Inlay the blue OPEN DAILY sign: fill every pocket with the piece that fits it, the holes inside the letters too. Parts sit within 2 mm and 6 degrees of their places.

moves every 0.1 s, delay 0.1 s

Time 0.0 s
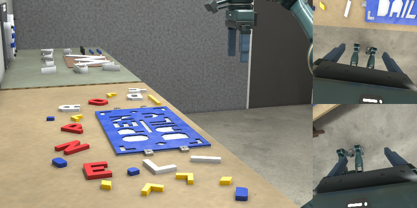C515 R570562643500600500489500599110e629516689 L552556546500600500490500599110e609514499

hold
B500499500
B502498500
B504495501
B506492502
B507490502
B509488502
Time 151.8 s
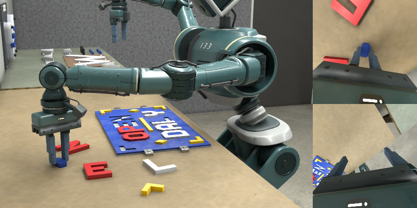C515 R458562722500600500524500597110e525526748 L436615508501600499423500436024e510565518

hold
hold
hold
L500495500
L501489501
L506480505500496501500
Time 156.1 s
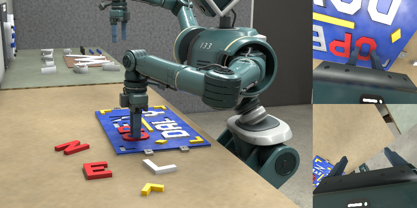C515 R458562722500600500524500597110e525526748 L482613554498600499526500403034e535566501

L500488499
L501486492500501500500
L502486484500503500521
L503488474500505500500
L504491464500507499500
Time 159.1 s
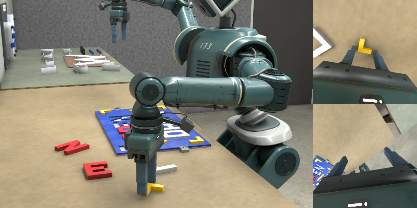C515 R458562722500600500524500597110e525526748 L492615468500600499471500404052e563566494

hold
hold
L500500500500500500483
hold
hold
hold
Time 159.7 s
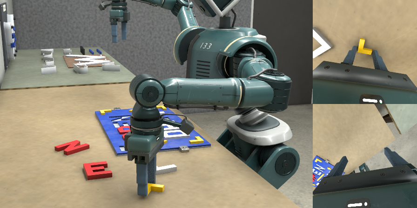C515 R458562722500600500524500597110e525526748 L492616468500600499471500404043e563566494

hold
hold
L500500500500500500494
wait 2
L500494500
L500488501
L499481505500496500500
L498476510500490500500
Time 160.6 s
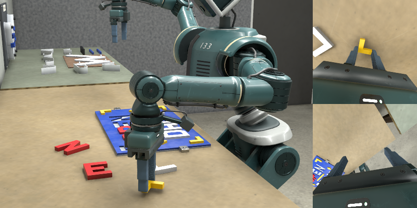C515 R458562722500600500524500597110e525526748 L492613468500600499471500404039e563566494

L496477517500483500500
L495483523500478500500
L494490527500473499500
L494495530501469499500
L493499532500468500500
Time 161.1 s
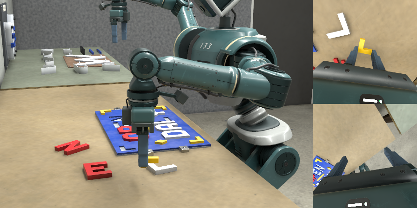C515 R458562722500600500524500597110e525526748 L490603479501600499506499400039e561564494

L493500533500467500500
L493500532501467500500e495498501
L494500532501467500500e494497501
L493500532500467500500e493498501
L493500532500468500500
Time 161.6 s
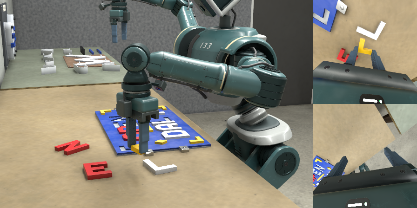C515 R458562722500600500524500597110e525526748 L486602496501600499564499423039e559563495

L493500532500468500500
L494501532500467500500
L493501532500467500500
L493503532500467500500
L494506530500469500500
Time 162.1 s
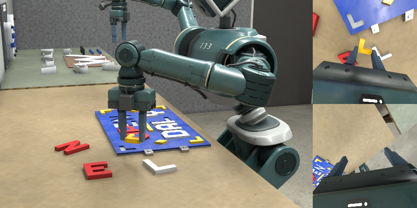C515 R458562722500600500524500597110e525526748 L482603514501600499597499474039e552563495

L494509527500472501500
L495512521500478500500
L497513515501484500500
L498512510501489500500
L499510505500494500500
